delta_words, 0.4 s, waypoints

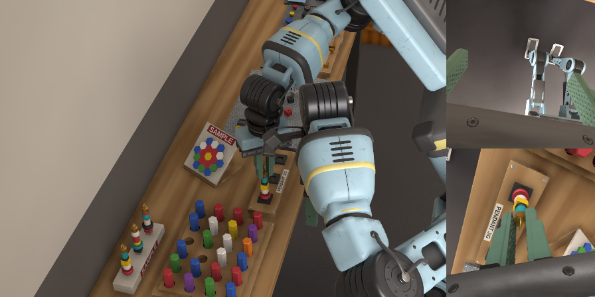R 34 1118 1197, 0 100 -1, -95 0 -31, 13. L 124 947 944, 0 100 0, 30 0 95, 110. Base. Camera 2040, -3 66 75, 100 5 0

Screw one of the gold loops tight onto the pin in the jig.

R right 0 cw 39 close 13 L right 0 B500500500
